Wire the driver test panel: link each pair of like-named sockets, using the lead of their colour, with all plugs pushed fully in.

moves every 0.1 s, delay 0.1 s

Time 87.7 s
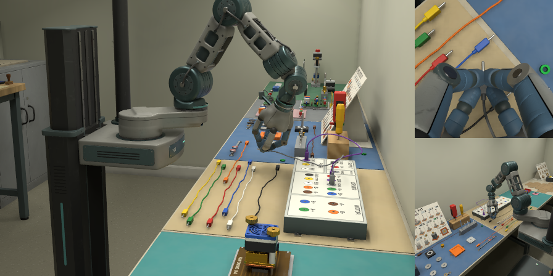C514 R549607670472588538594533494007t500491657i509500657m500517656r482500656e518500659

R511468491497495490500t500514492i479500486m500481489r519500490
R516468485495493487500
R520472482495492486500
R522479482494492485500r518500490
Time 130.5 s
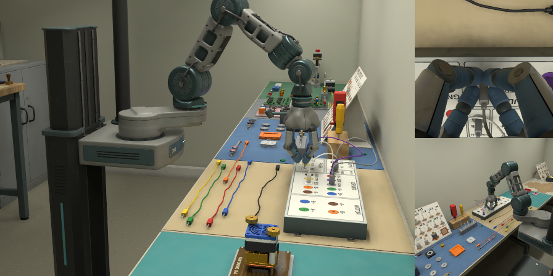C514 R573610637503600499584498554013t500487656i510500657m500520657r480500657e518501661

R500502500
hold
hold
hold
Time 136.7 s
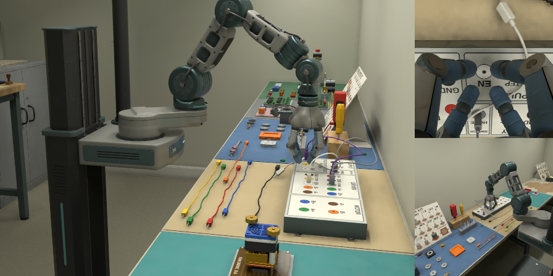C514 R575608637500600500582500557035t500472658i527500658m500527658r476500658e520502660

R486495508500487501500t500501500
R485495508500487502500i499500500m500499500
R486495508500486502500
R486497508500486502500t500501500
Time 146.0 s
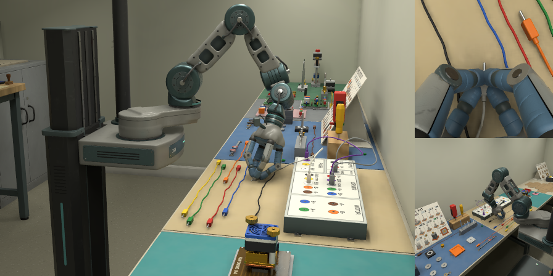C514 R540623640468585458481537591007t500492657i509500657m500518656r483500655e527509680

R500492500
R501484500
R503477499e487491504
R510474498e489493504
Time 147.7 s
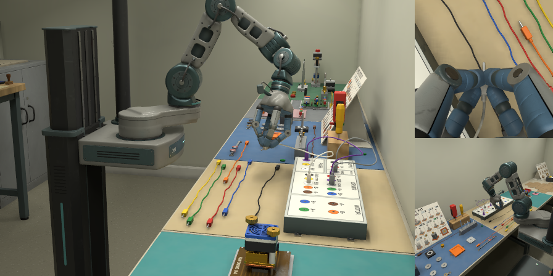C514 R548595639478590461497539592007t500492657i510500657m500518656r483500656e509497682

R510483498502510485500
R511489498502510486500
R510494498502510486500
R510499498503510485500
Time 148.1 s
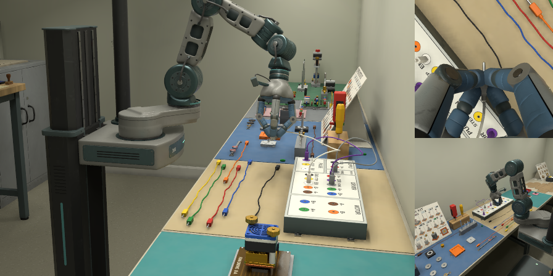C514 R553590638493594466519535592007t500492657i510500657m500518656r483500656e500494681

R510501498504510485500
R511501499504510486500t500516491i476500485m500480489r519500490
R511502499504510486500t500517489i474500482m500477487r522500487
R511502498505510486500t500516490i476500484m500479488r520500489
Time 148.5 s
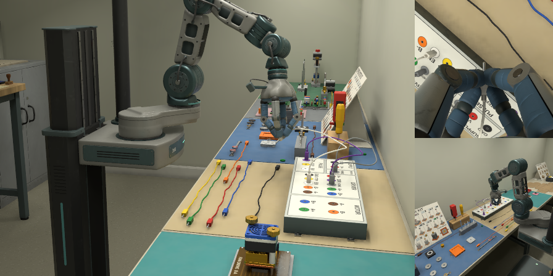C514 R558591638508595471539524589006t500492657i510500657m500518656r483500656e495493681

R510502498505510486500t500514491i478500486m500482490r518500490
R511501498506511486500t500516490i475500483m500479488r521500488
R511501499506510486500t500513492i479500487m500483491r517500491
R511502498507510487500t500515491i476500485m500480489r519500489
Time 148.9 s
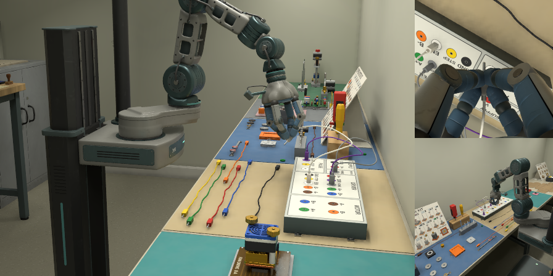C514 R563591638524594476556507583006t500493657i510500657m500518656r483500656e492492680

R511502498507510487500t500514492i478500486m500482490r517500490
R512502499508510487500r518500490
R512502499508510487500i479500487m500483491r517500491
R512504498508509487500t500515491i476500484m500480489r519500489
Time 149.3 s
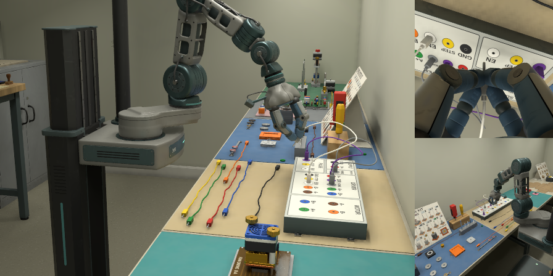C514 R569592637538591482567486573006t500492657i510500657m500518656r483500656e492492678

R511509498508509488500t500514492i478500486m500482490r517500490
R510515499509509488500t500515491i476500484m500480489r519500489
R508523500508508489500i478500486m500482490r518500490
R504528500507506492500t500516490i475500483m500479488r521500488
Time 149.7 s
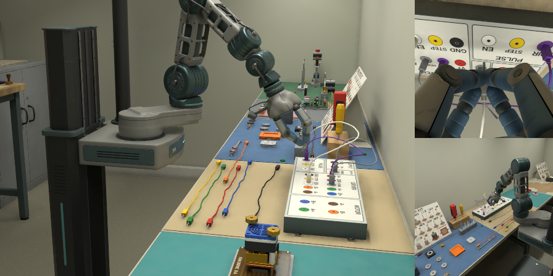C514 R573599637551585487572466560006t500492657i510500657m500518656r483500656e496493673

R502527500504503496500t500518489i472500481m500476486r523500486e518509486
R500522499t500519488i471500480m500475485r525500485e514510491
R499513501e507506496
Rt500517490i474500483m500478488r521500488
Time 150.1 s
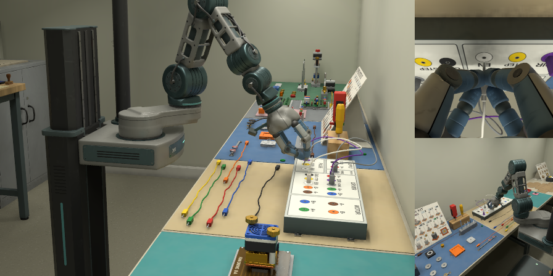C514 R574608637554583489572461557006t500493657i510500657m500517656r483500656e502496668

Rt500513492i479500487m500483491r516500491
hold
hold
hold
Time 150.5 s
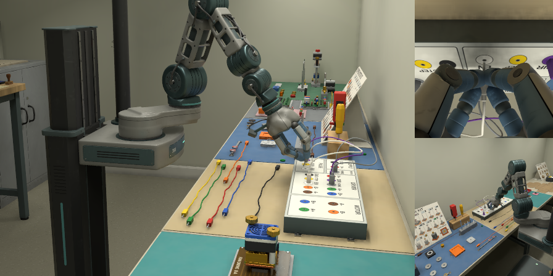C514 R574608637554583488572461557006t500493657i510500657m500518656r483500656e502497668

hold
hold
R501504500500500499500t500517489i473500482m500477486r522500487
R502507500t500518489i472500481m500476485r524500486
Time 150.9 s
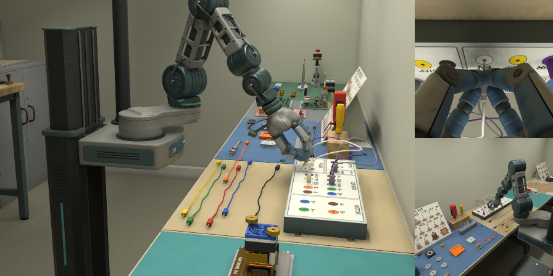C514 R574608637555583488572461557006t500493657i510500657m500518656r483500656e503497668

R503506499i472500480m500475485
R504503499t500518488
R504503499t500519487i470500478m500474483r526500484
R503503499t500518488i472500480m500476485r524500485
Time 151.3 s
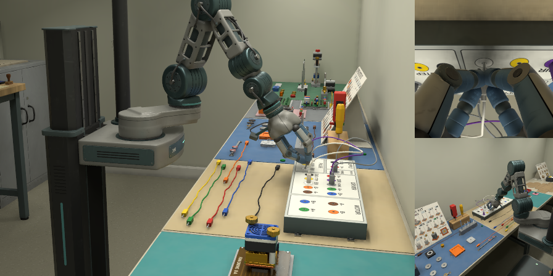C514 R576610637555583488572461557006t500493656i510500657m500517656r483500656e505498666

R499501500500500502500
R496500501501500503500t500521487i469500477m500472482r527500482
R492501502501500504500t500520487i470500478m500474483r526500483
R491501502501500506500t500515491i476500484m500480488r520500488
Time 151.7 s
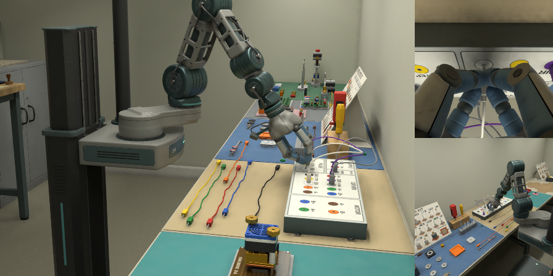C514 R574610637552585489573463557005t500493656i510500657m500517656r483500656e504497667

R495502502502500511500t500518489i472500480m500476485r524500485
R500502500504500516500t500520487i468500477m500473483r528500482
R501503500505500520500t500523484i465500473m500469479r531500479
R502503500504500520500t500525482i462500469m500466476r534500475
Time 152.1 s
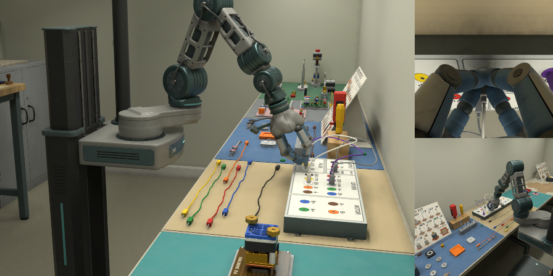C514 R573611637533594493580476555005t500493656i510500657m500517655r483500656e508498667

R502503500504500520500
R502503500504500519500t500522485i466500473m500470479r531500479
R501502499503500515500t500512490i477500482m500477486r523500486
R501500500502500510500t500495497i498500494m500494496r507500496
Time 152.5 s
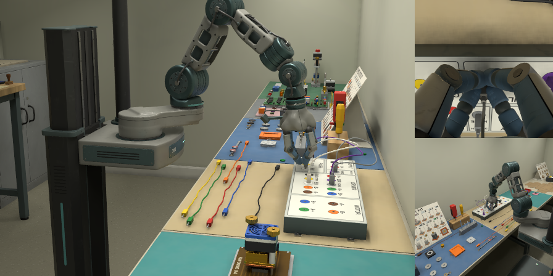C514 R573611637509600498583494555004t500493656i510500657m500517655r483500655e516502664

R500499500501500506500t500483501i514500500m500506502r495500502
R500498500t500482502i516500501m500507502r493500502
R502495500501500501500t500486503m500507502r493500502
R504491499501500502500i507500502m500505502
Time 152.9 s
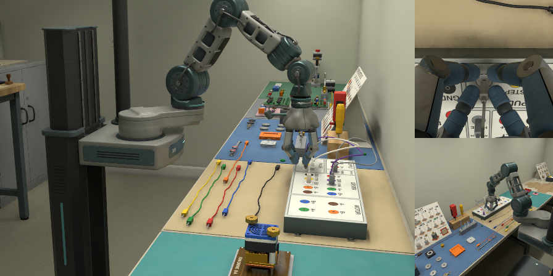C514 R573610637503600499584498555028t500476657i523500657m500523657r477500657e518502663

R508491498t500499501i502500501m500502501r498500501
R511493498500500502500m500499500r501500500
R509496499t500501500i499500500
hold
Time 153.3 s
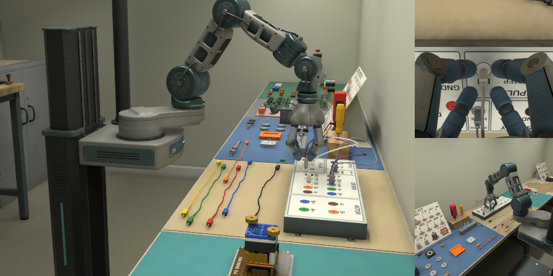C514 R577607637500600500584500555030t500475658i525500658m500524658r476500658e520503662

R500500499
Rt500504500i495500500m500495500r506500500
Rt500505500i495500500
Ri495500500m500495500
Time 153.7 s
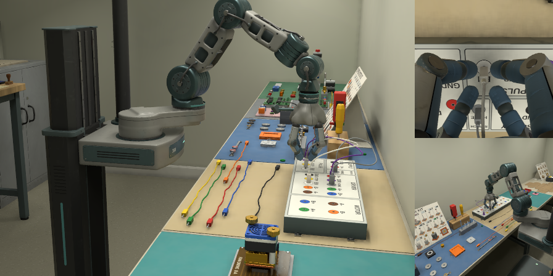C514 R577607636500600500584500555024t500478657i522500658m500521658r480500658e521503662

Rt500505500i495500500m500495500r506500500
Rt500505500i495500500m500495500r506500500
Rt500505500i495500500m500495500r506500500
Rt500505500i494500500m500495500r506500500
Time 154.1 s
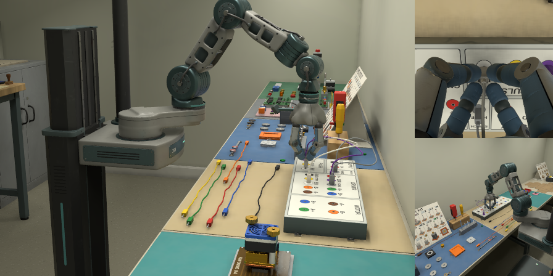C514 R577607636501600500584500555013t500484657i516500658m500516658r486500658e520503662

Rt500505500i494500500m500495500r506500500
R500501500t500505500i494500500m500494500r506500499
Rt500505500i494500500m500499500r507500499
Rt500506500i493500499r503500499
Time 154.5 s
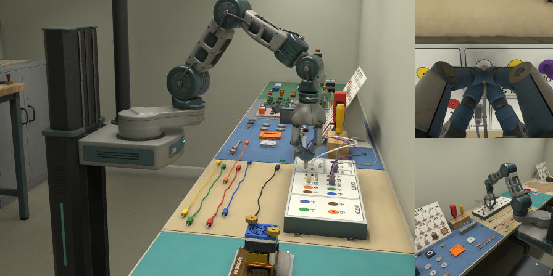C514 R577606636501600500584500555006t500488658i512500659m500513659r488500659e520503662

Rt500503499i496500498m500496498r504500498
Rt500511493i482500489m500481490r519500489
Rt500519486i469500477m500467478r533500476
Rt500527480i459500466m500457466r543500465
Rt500526482i461500468m500458467
R500503500t500525482r541500466
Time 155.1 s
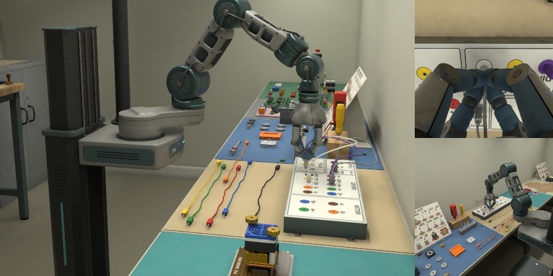C514 R577606636501600500584500555000t500492656i509500657m500511658r491500658e520503662

Rm500459468
R499504500
R499506500
R499509500
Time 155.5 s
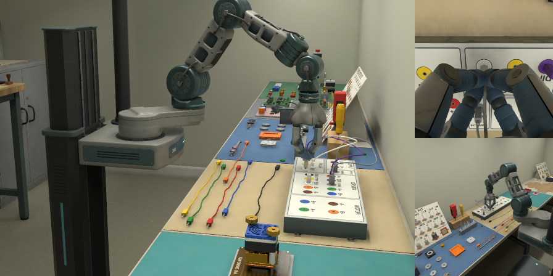C514 R577607636501600499584499555000t500492656i509500657m500511658r491500658e521503662

R499511500
R500512500
R500513501r541500467
R500515501
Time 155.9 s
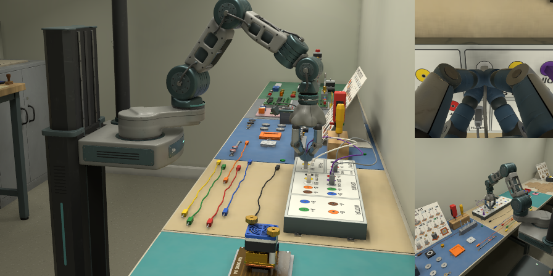C514 R577608636501600499584499555000t500492656i509500657m500511658r491500658e521504662

hold
hold
R500511501t500522485i466500473m500463472r537500471
R500507501t500507493i484500487m500482486r518500486
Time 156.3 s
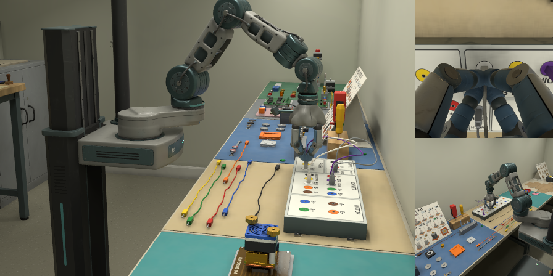C514 R577608636502600499584499555000t500492656i509500657m500511658r491500658e521504662

R500504501t500489499i508500498m500505497r493500497
R500500501t500483501i517500500m500514500r484500499
R500496501t500481503i518500502m500516501r482500501
R500492500t500489502
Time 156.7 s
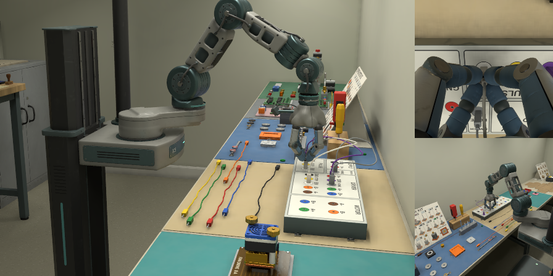C514 R577607637501600500584500555024t500477657i521500656m500521657r479500656e521504662

R500487499t500497501i505500501m500505501r495500501
R500480500
R498470501501501500500i499500500
R497465504502504500500
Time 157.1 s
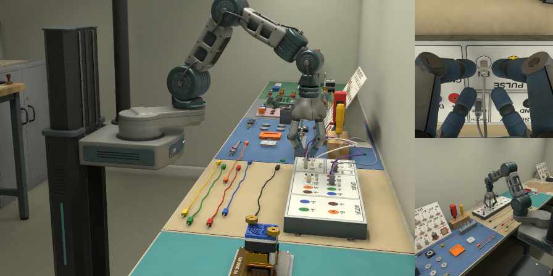C514 R576599637501600500584499554033t500474658i526500658m500526658r474500657e517501663

R492475509504509500500
R488489514505514500500
R485497517506517500500
R484499519507518500500
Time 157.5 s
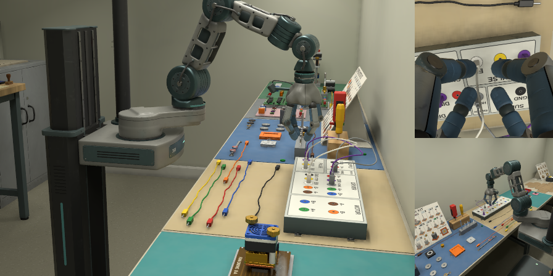C514 R572592642502600506593496537032t500474658i526500658m500526658r474500657e511498666

R484500519507517501500
R484500519507517501500
R484500519507517501500
R484499518507517502500
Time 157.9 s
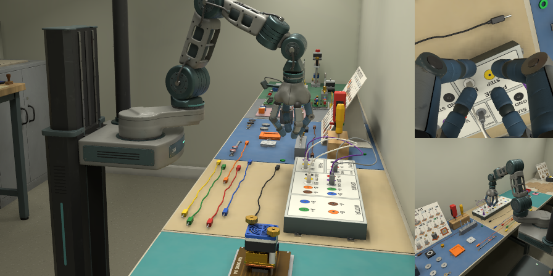C514 R565592651504599515599494511032t500474658i526500658m500526658r474500657e504495668

R484499518507517502500
R484500518508517502500
R484500519508517503500
R485499518508516504500
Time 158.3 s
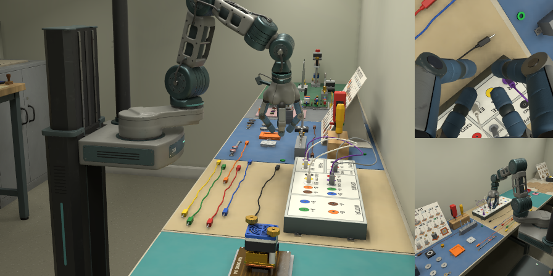C514 R558591659506597524599498485032t500474658i526500658m500526658r474500657e499494671

R485499518507516504500
R484500518507516504500
R484500518508516504500
R485500517508516505500
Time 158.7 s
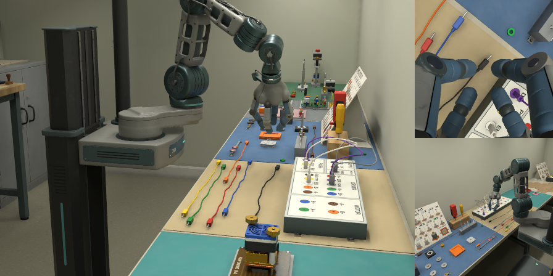C514 R551591668508594533592506462032t500474658i526500658m500526658r474500657e494493674

R485500516508516505500
R485501517508516506500
R485505517508516506500
R485511517508515506500
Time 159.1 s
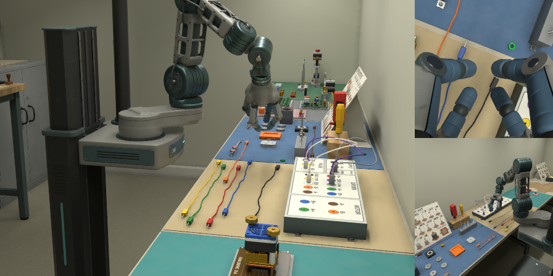C514 R545592675509590542579519442032t500474658i526500658m500526658r474500657e490492676

R485518517508515506500
R485525516508515507500e506504497
R488530512507513507500e511509492
R491533509505510505500e514512487
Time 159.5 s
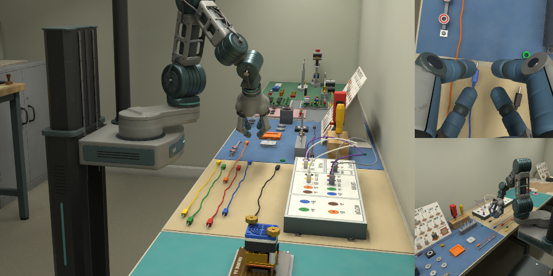C514 R539602682511586550563533429032t500474658i526500658m500526658r474500657e493494674

R496529504503506503500e513511487
R498522501501503502500
R499512501
R500504500
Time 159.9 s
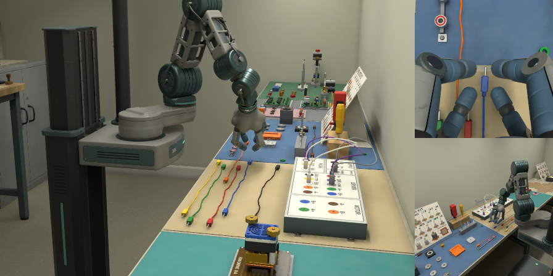C514 R538611683511585552557538427032t500474658i526500658m500526658r474500657e498498669

hold
hold
R501517500500502500500
R501532500501503500500
R501528500
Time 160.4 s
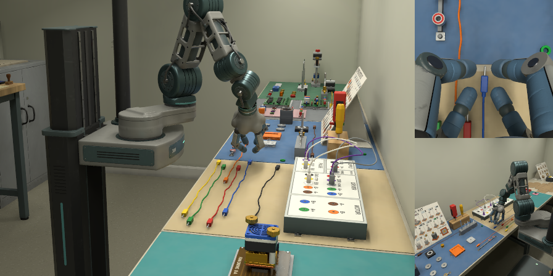C514 R538616684512585552556538426032t500474658i526500658m500526658r474500657e502501665

R500517499t500506500i495500500m500495500r505500500
R500509500499501499500
R501505500t500506500i495500500m500495500r505500500
R500503500t500506500i495500500m500496501r504500501
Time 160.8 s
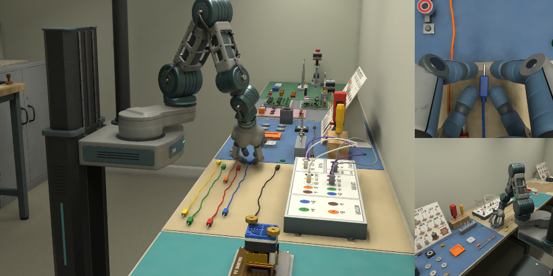C514 R538623683513585552555537425022t500479658i522500658m500521657r479500657e505504662

Rt500506500i495500500m500502501r498500501
Rt500506500i495500500
Rt500506500i495500500
Rt500506500i495500500
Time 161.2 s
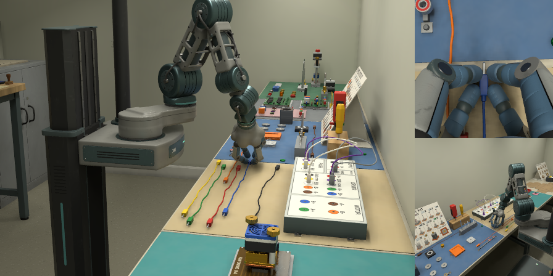C514 R538623683513585552555537425014t500486658i517500658m500519657r481500657e505504662

R500501500t500506500i495500500
Rt500506500i494500500
Rt500504499i494500499
Ri493500499
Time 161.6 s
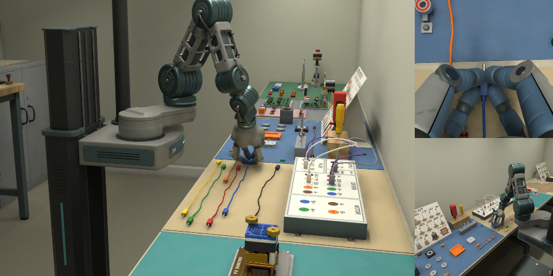C514 R538623683513585552555537425009t500491659i513500659m500520657r480500657e505504662

Rt500506497i492500496m500496499r503500499
Rt500514492i481500489m500485493r514500493
Rt500521487i472500480m500475486r524500486
Rt500522486i469500478m500473483r527500484
R500500500
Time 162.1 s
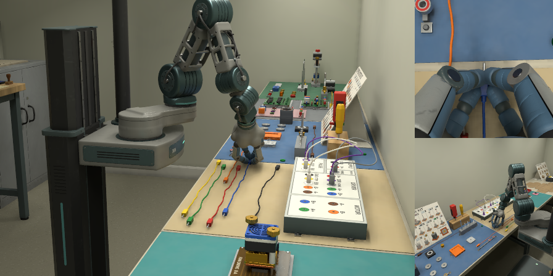C514 R538623683513585552555537425006t500493658i510500658m500518656r483500656e505504661

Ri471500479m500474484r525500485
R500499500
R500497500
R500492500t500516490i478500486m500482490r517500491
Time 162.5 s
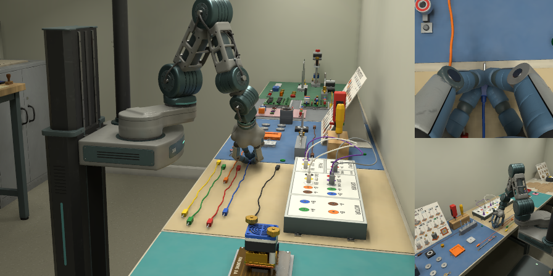C514 R538623683513585552555537425005t500493658i510500658m500517656r483500655e505503662

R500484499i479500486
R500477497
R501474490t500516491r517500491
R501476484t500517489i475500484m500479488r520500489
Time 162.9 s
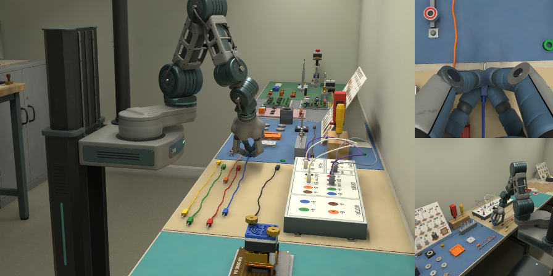C514 R538614681513585551555537425000t500494657i511500658m500510652r487500654e499499666

R501486488t500519488i472500481m500486491r517500489
R500496495t500520487i470500479m500484490r520500488
Rt500501500i495500500m500506506r497500504
R500500500
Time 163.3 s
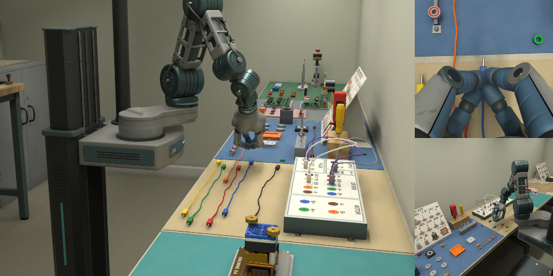C514 R538611678513585552555537425000t500494658i511500658m500509652r487500654e498497667

Rt500491500i506500499m500509505r495500503
R500498502t500481500i513500498m500514502r489500501
R500497505
R500498506t500489499
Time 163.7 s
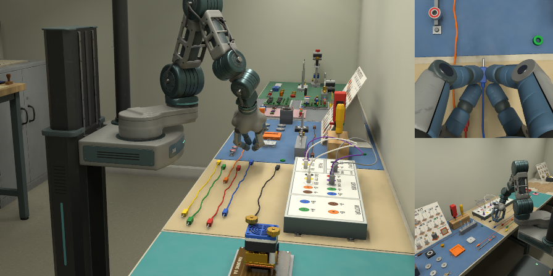C514 R538610679513585552555537425025t500478658i521500658m500522657r478500657e497497668

R500499506t500497499
R500500506
R499502506
R499504506
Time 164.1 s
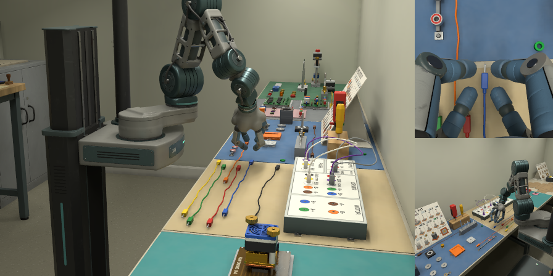C514 R538610682513585552555537425032t500475657i525500658m500526657r475500657e497497669

R500505505
R500504503
hold
hold
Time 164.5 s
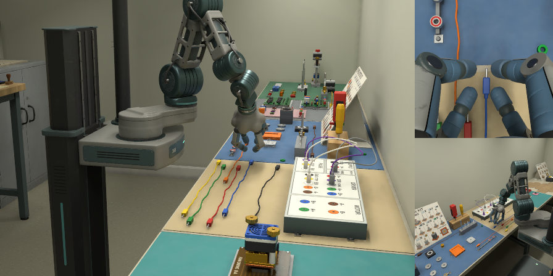C514 R538611683513585552555537425032t500475657i525500658m500526657r475500657e498497669

hold
R502517498
R504533497500500501500
R503530498
R501518499t500505500i494500500m500495500r505500500
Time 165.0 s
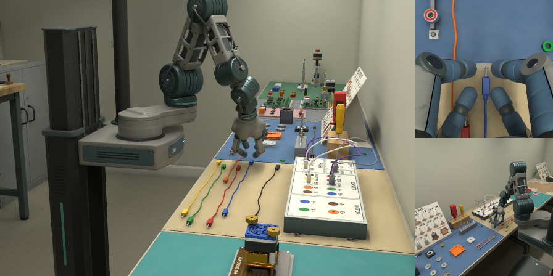C514 R539620683512585552554538425032t500475657i525500658m500526657r475500657e505502662

R499509500
R500506499t500505500
Rt500505500i494500500m500502501r498500501
Rt500505500i494500500
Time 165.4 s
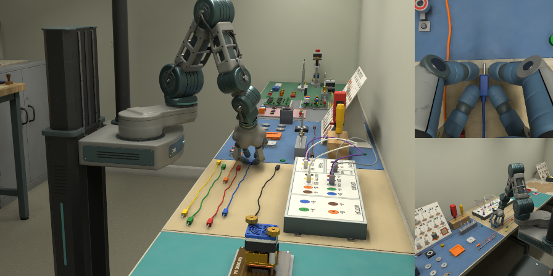C514 R539623682512585552555538425021t500480657i520500658m500519656r481500656e506504660

R500503500500501500500t500505500i494500499
Rt500505500i494500499e493505507
R500502500t500505500i494500500
Rt500505500
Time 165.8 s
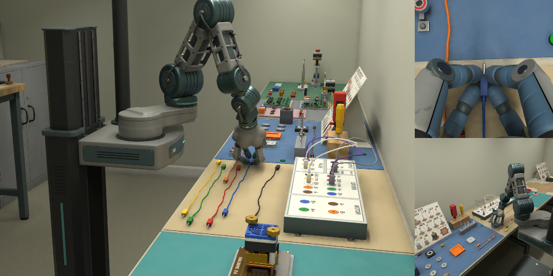C514 R539623682513585552554538425015t500486658i513500657m500519656r481500656e506504661

Rt500505500i495500500e495503505
Rt500506500i494500500
Rt500505499i496500499m500503501r497500501
R500501500t500506496i491500494m500495498r505500498
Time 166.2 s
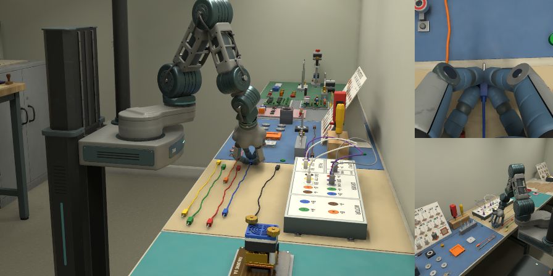C514 R539623682513585552554538425012t500489659i510500659m500520656r480500656e505504662

Rt500513491i480500486m500485492r516500492
Rt500519486i470500478m500475485r525500485
R500501500t500519487m500475485r525500485
Rt500513492i479500486m500483491r517500491
